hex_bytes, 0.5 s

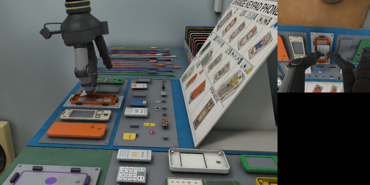R -125 238 703, 10 99 0, 7 0 100, 18, tips 0 -21 176, 30 122 160, 0 20 178, -30 122 160. Camera 293, 0 35 94, 100 0 0

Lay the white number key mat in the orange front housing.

8867CD87D80D7AD804FAD800800800800800800800800800800800800
